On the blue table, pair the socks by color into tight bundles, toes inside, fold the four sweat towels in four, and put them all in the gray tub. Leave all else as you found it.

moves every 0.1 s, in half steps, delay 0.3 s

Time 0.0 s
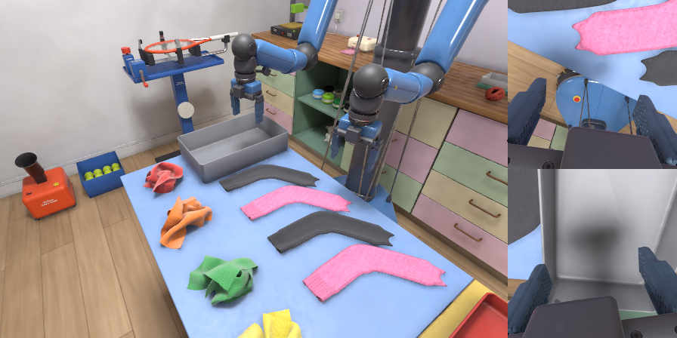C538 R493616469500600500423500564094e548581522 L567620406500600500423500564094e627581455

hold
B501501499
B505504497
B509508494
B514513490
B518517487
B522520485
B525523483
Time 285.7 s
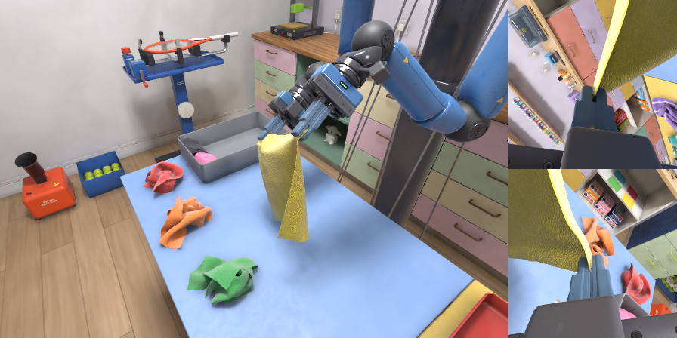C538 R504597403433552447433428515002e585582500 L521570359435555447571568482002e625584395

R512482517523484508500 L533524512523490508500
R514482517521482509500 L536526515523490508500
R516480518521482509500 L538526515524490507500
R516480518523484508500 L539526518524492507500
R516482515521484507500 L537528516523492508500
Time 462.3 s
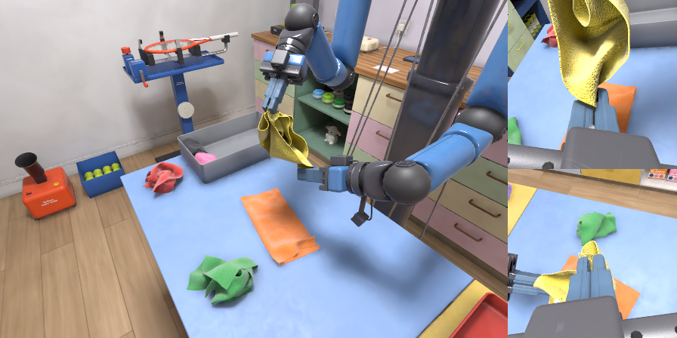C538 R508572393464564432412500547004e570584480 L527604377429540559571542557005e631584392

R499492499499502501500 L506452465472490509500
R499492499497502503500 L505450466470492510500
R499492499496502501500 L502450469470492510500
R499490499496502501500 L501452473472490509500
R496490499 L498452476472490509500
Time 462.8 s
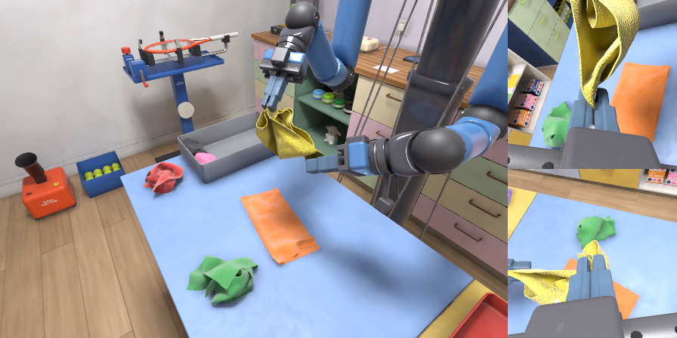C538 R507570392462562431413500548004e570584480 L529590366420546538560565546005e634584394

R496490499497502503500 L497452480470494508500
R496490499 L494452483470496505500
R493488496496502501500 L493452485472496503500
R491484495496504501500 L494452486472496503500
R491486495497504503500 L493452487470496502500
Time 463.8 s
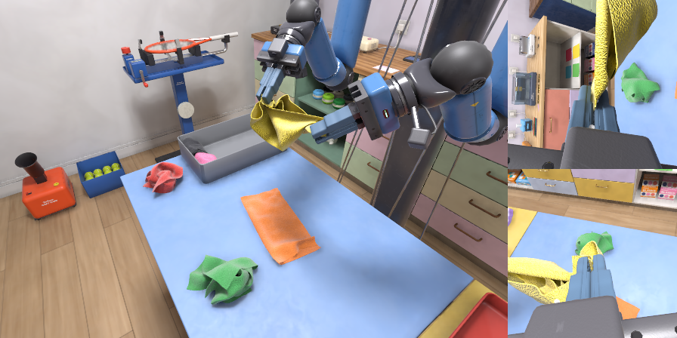C538 R504564390457556430415500552004e569584477 L526565357414550504550586511005e629584391

R499500501
hold
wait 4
R500500500500500500510
R500502500500500500508
R501502499
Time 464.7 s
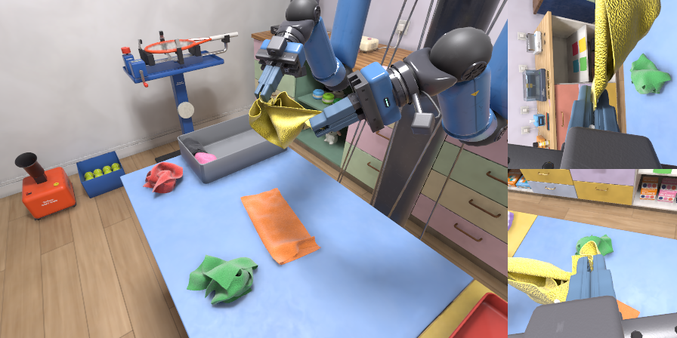C538 R504563390456555429415501553004e568583477 L526563357414550501550586508005e629584391

R503500500501500501514
R503500500 L501500501
R503500497500500500512
hold
R501500499500500500506
L499500501
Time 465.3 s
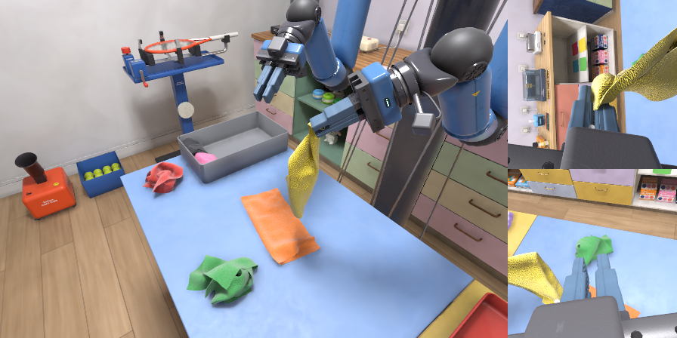C538 R504563389456556429415500553024e568583477 L526563357414550501550586508005e629584391

R500500500501502499500
R500500506 L503498497
R500502511503502500505 L505498491
R499504518503504500500 L507496487
R499506524501506499500 L508496483
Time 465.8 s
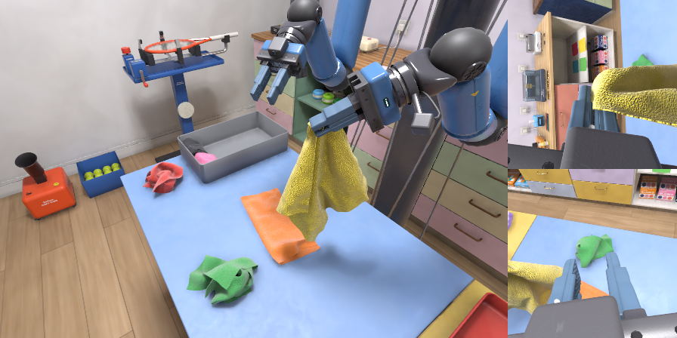C538 R504563389456556430416500554030e568583477 L526563357414550501550586508005e629584391

R499508530501506499500 L509496479
R498508531501506499505 L509496479
R498506526501504499500 L510496481
R500504520501504499500 L508498486
R500502511 L503498491
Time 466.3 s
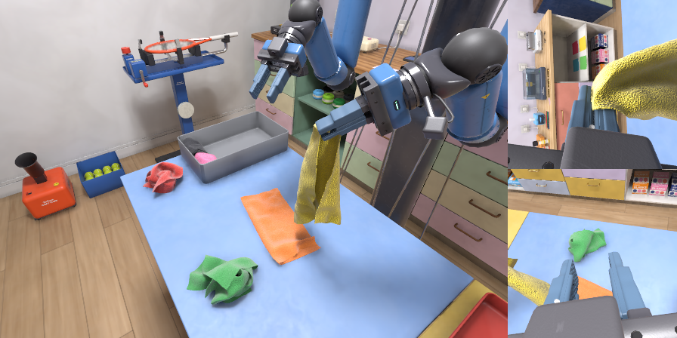C538 R504565396453558433418500558040e571584480 L528562352414550501550586508005e628584389

L500498497
hold
R500500500
hold
hold
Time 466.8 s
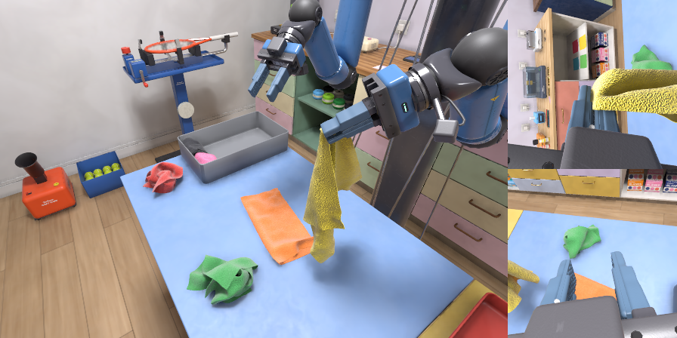C538 R504566399452559435419500559040e572584482 L529562350414550501550586508005e627583389

hold
hold
hold
hold
hold
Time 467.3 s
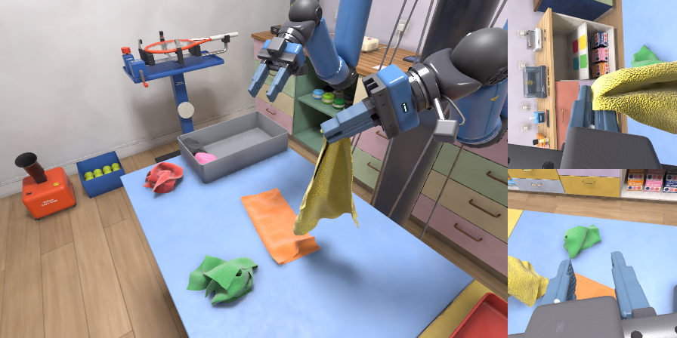C538 R504566399452559435419500559040e572584482 L529562350414550501550586508005e627583389

hold
hold
hold
hold
hold
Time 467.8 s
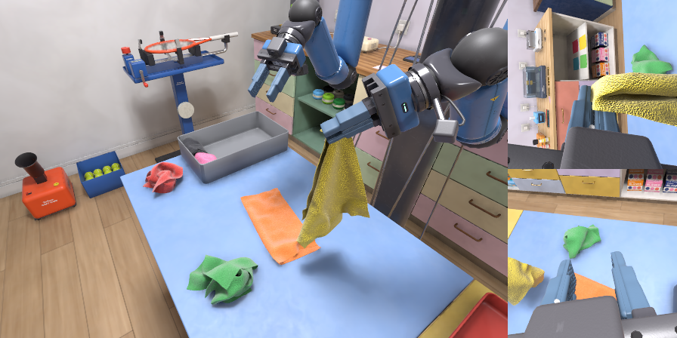C538 R504566399452559435419500559040e572584482 L529562350414550501550586508005e627583389

hold
hold
hold
hold
hold
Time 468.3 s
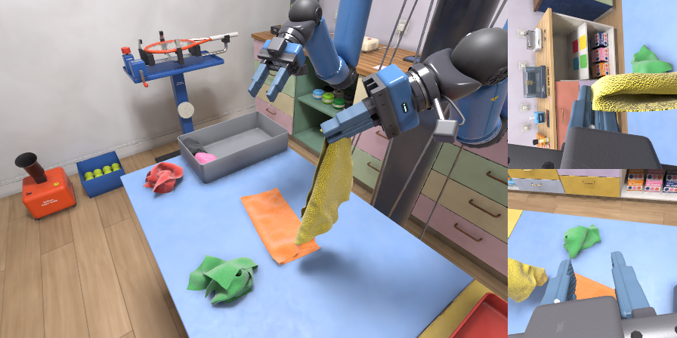C538 R504566399452559435419500559040e572584482 L529562350414550501550586508005e627583389

hold
hold
hold
hold
hold
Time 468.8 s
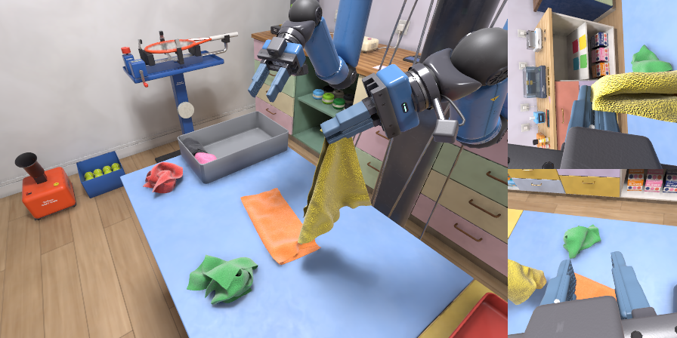C538 R504566399452559435419500559040e572584482 L529562350414550501550586508005e627583389

hold
hold
hold
hold
hold
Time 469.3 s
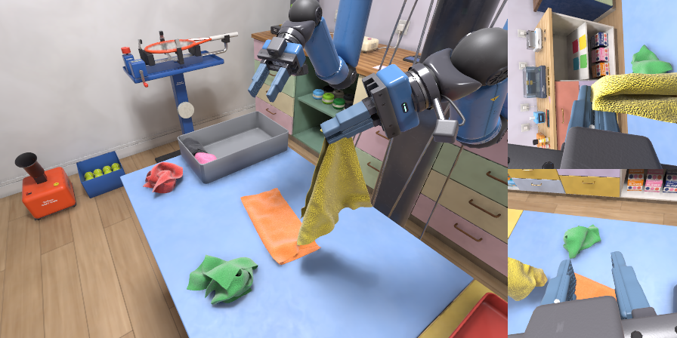C538 R504566399452559435419500559040e572584482 L529562350414550501550586508005e627583389

hold
hold
hold
hold
R501518496507504496503 L504498496
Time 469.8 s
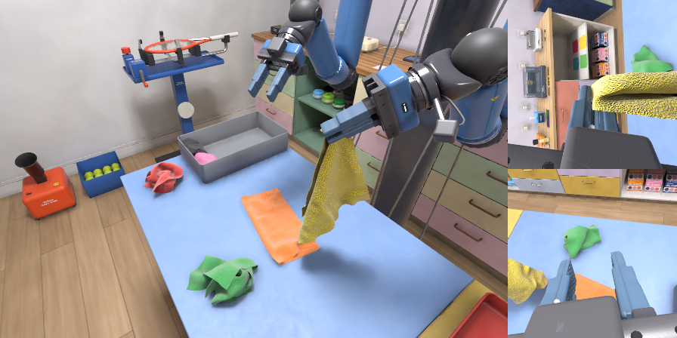C538 R504566399452559435419500559040e572584482 L529562350414550501550586508005e627583389

R503536491511506491506 L508496489500500503500
R503548489514508488500 L511496483
R503558489515510487509 L512496481500500503500
R504564487517512486500 L514494480500500503500
R505566486517512483503 L515494478
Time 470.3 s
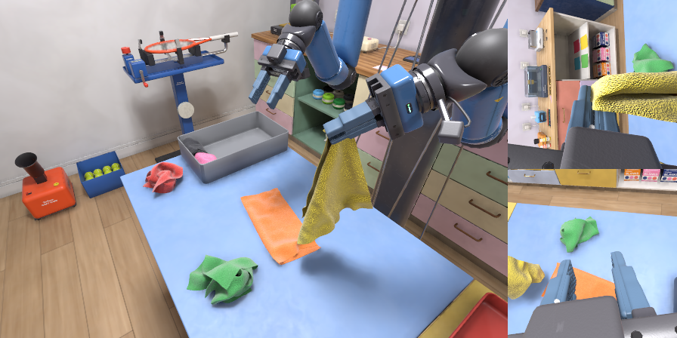C538 R504575397453567443423500563049e571584480 L531561347413549501549587508005e627583388

R504566484518512481500 L515494478500500503500
R504566484519512483503 L514494480
R505564483519514483500 L511496480
R507562481518514481500 L511496480
R507556481515514481500 L511496483
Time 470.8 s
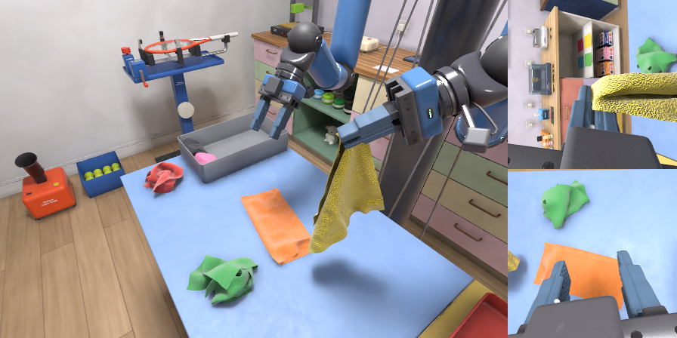C538 R505591393459581459430500571055e568583475 L535560342412547501547588508005e628583387

R507554481515514481504 L511496486
R508554480514516480500 L511496486
R508552480512518479500 L511494486
R509552479514516480500 L510496487
R508552477514516480503 L508498486
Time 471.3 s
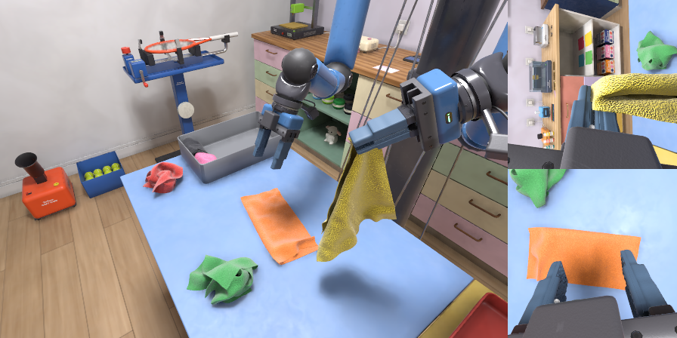C538 R507610387472594480443501582059e563581465 L538559336412547501547588508005e627583384

R508552480512516481500 L507498487
R507550481511514483500 L507498490
R505550483510512481500 L506498494
R504552484508510480500 L504500496
R503548489507508484500 L503500497
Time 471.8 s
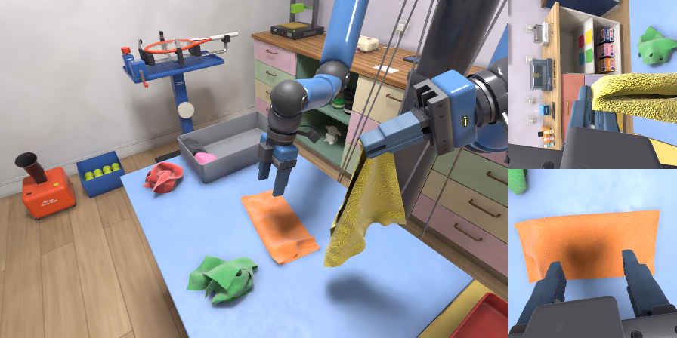C538 R509624381488599495455499589062e557577454 L540558333412547501547588508005e626583382

R501540490504508487500 L503500497
R501522493501504493500
hold
R501498501500500500500
R501498501
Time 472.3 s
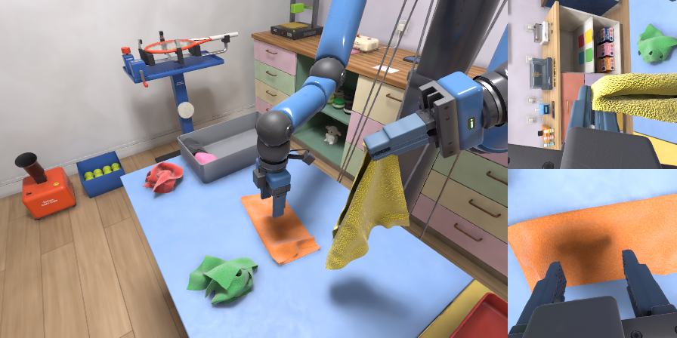C538 R510635379500600500461499592062e552572447 L541559332412547501547588508005e627583382

hold
hold
R500514500
R501528501
R503536503
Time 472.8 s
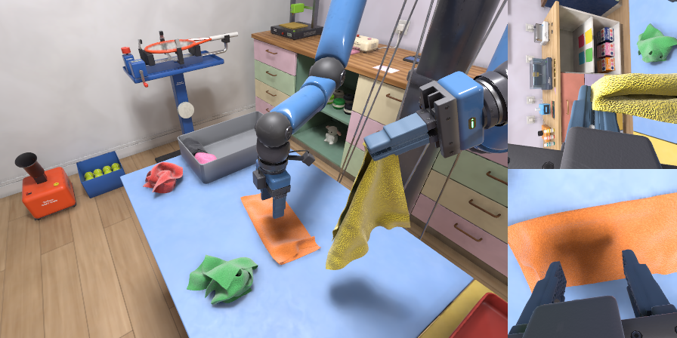C538 R510635379500600501461499592062e552572447 L541558332412547501547588508005e627583382

R503540503
R503540503
R503540503
R503536503
R501530501499500499500
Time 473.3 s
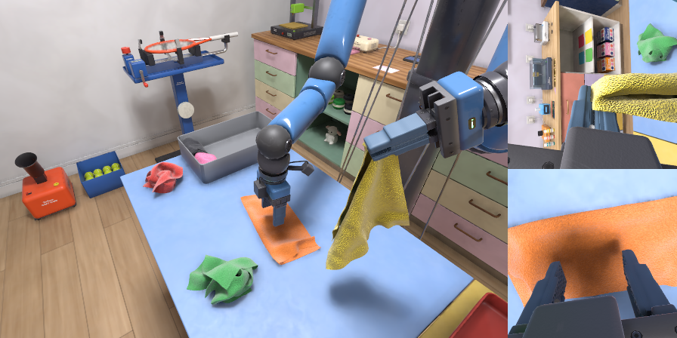C538 R510645379500600501461499592062e551572446 L541558332412547501547588508005e627583382

R501518501
hold
hold
hold
R500500500
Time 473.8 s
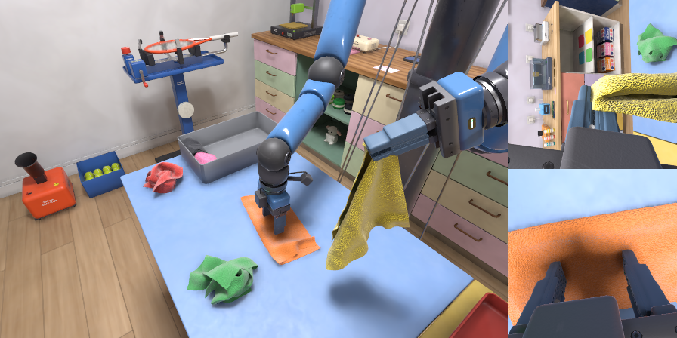C538 R511651380500600500461500592062e551571445 L541558332412547501547588508005e627583382

R500504500
R500506500
R500506500
R500506500
hold
R501502501
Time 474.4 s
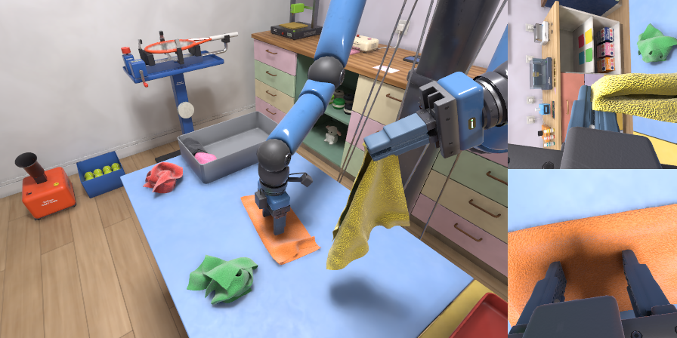C538 R511653380500600500461500592062e551571445 L541558332412547501547588508005e627583382

hold
R500504500
hold
R501506501500500500494
hold
R501504501500500500490
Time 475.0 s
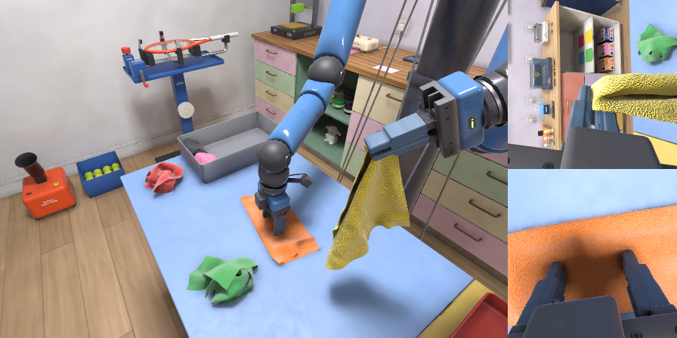C538 R511653380500600500461500592062e550571445 L541558332412547501547588508005e627583382

R501504501500500500490
R500506500500500500490
R501506501500500500490
R501506501500500500490
R501504501500500500490
R501504501501500499490
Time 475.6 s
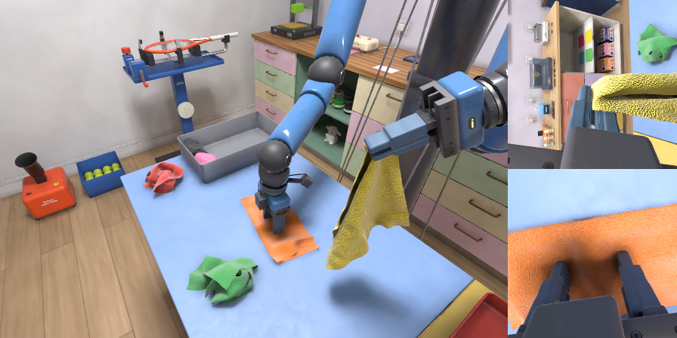C538 R511653380500600500461500592052e551571445 L541558332412547501547588508005e627583382

R501506501501500499490
R500506503500500500490
R500506503500500500490
R501504501500500500490
R501504501500500500490
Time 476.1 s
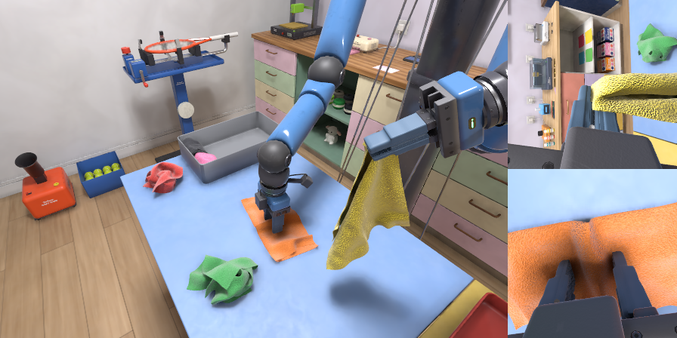C538 R511653380500600500461500592032e551571445 L541558332412547501547588508005e627583382

R501506501500500500490
R501506501500500500490
R501506501501500499490
R501506501501500499490
R500504503500500500490 L499500499
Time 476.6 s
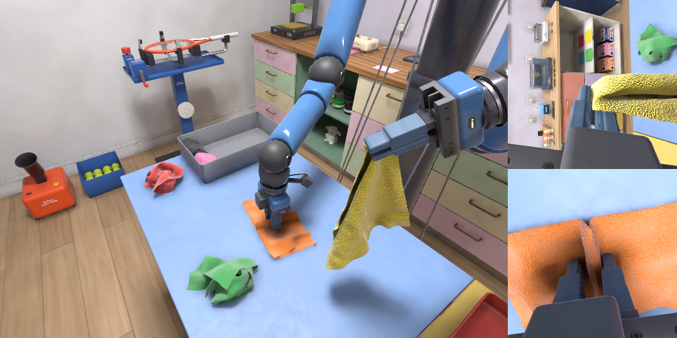C538 R511653380500600500461500592023e551571445 L541558332412547501547588508005e627583382

R500506503500500500493
R501506501500498500494
hold
hold
R501504501500500500495
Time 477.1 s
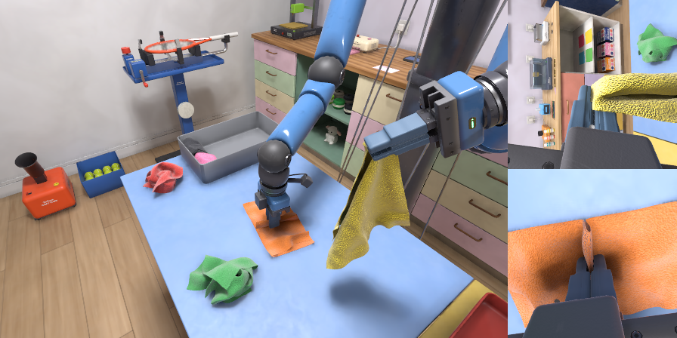C538 R511653380500600500461500592005e551571445 L541558332412547501547588508005e626583382

hold
hold
hold
hold
hold
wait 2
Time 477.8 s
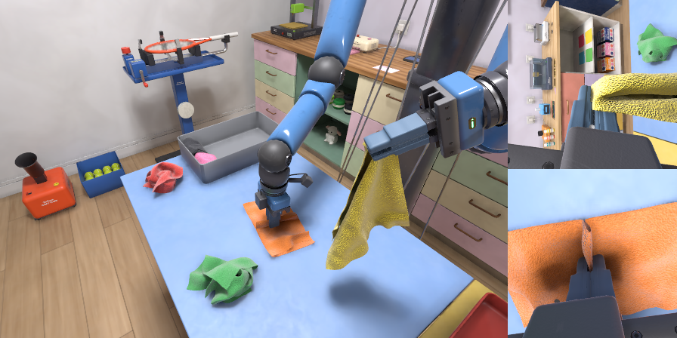C538 R511653380500600500461500592003e551571445 L541558332412547501547588508005e626583382

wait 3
R500492500
R501482501
R501474501
R500468500
R500464500
R501462501
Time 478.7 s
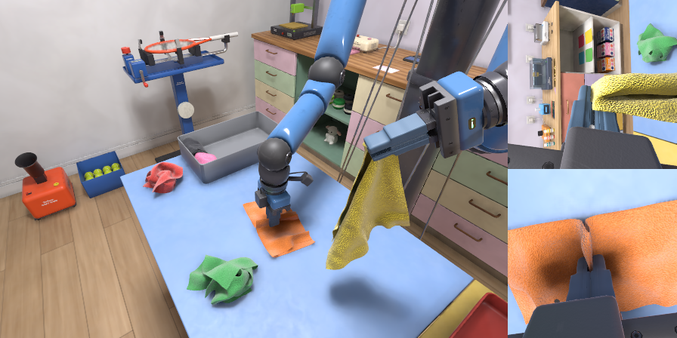C538 R511649380500600500461500592003e552572446 L541558332412547501547588508005e626583382

R501460501501502499500
R501458501
R499456501
R500456503
R500454506499502499500
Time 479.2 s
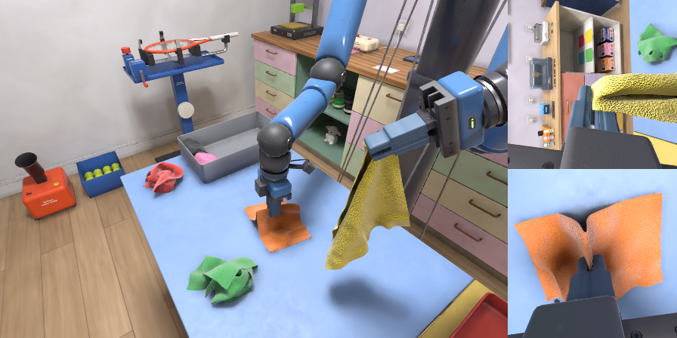C538 R511640380500600500461500592003e553573448 L541558332412547501547588508005e626583382

R500452511497504500500
R499448516496506501500
R498446520494508500500
R496448521494510500500
R495454523494512500500
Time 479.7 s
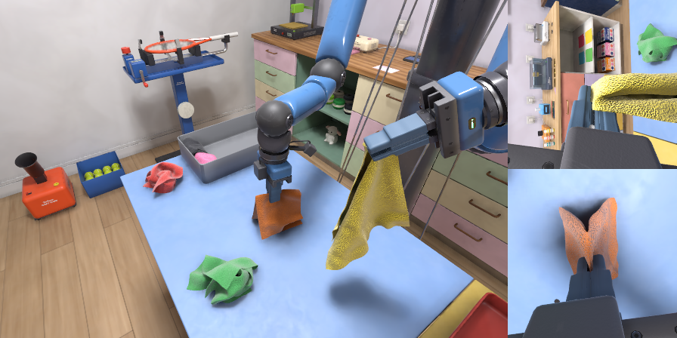C538 R511627382500600498463501593003e554574451 L541558332412547501547588508005e626583382

R495460526494512500500
R491466527493514502500
R488470533494518503500
R484472540494522503500
R481474546494526503500
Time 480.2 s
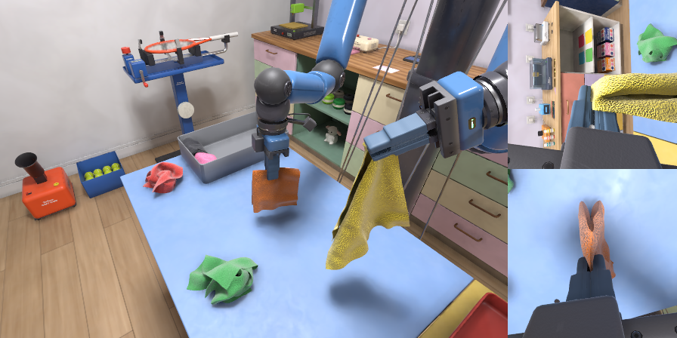C538 R509613388499600492473507596003e555577456 L541558332412547501547588508005e626583382

R477476550493530504500
R474476553492530503500
R473478554492530503500
R473480554493532504500
R474480553493530504500
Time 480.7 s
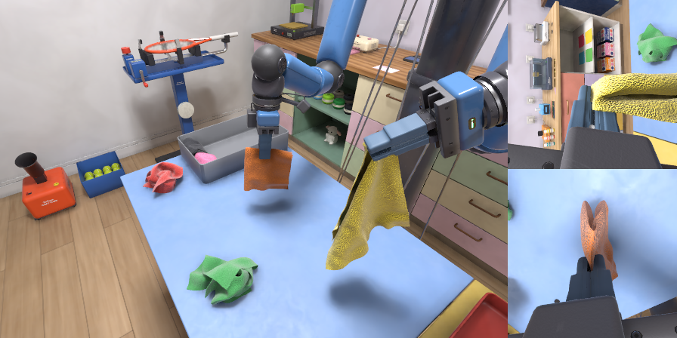C538 R504606400493599486497513599003e557580464 L541558332412547501547588508005e626583382

R477484547493528504500
R478486543494526503500
R482486536494522503500
R485488527496516501500
R493494516499508501500
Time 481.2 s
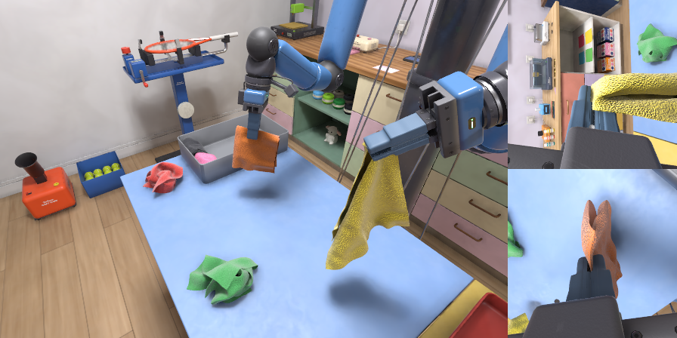C538 R496600416485597482526522594003e559582472 L541558332412547501547588508005e626583382

hold
R500500500
R500500500500502500500
R500500500
hold
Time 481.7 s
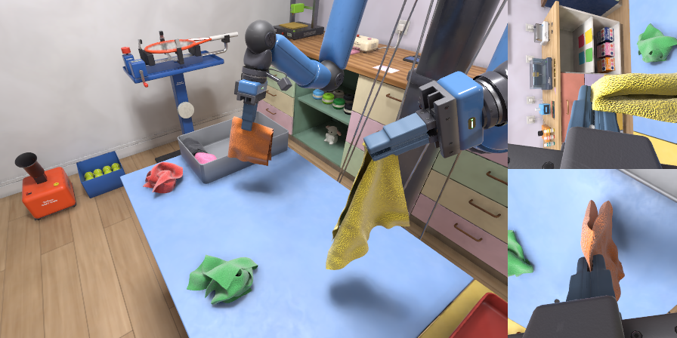C538 R494599420482597481532524592003e560582473 L541558332412547501547588508005e626583382

hold
hold
hold
R489498517499508499500
R477498536496518499500
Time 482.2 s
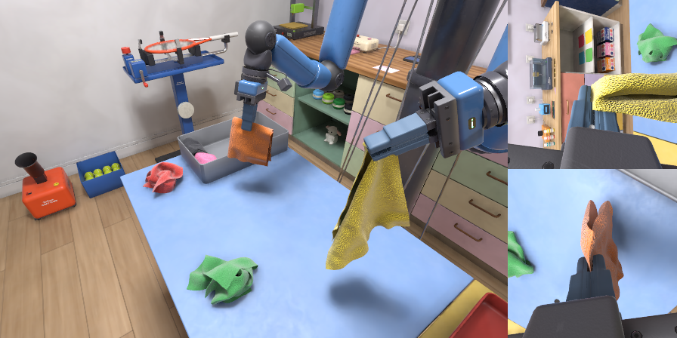C538 R494599420482597481533524591003e560582473 L541558332412547501547588508005e626583382

R468496547496524499500
R463496556494528497500
R459496560493530499500
R457496564493532499500
R456496566493532499500
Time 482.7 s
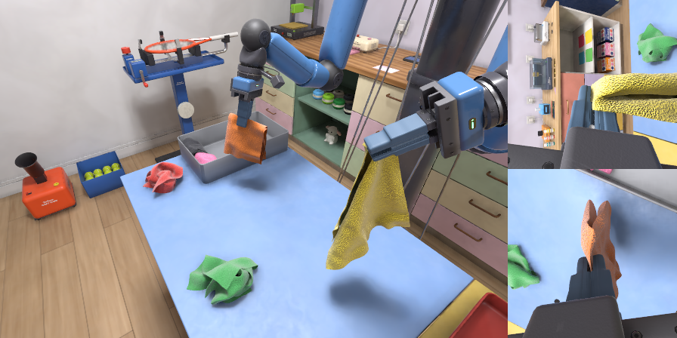C538 R487598430481596481548526583003e558582475 L541558332412547501547588508005e626583382

R457496564494532500500
R459496563496530499500
R460496559496524499500
R467500552497518500500
R470504546496514501500
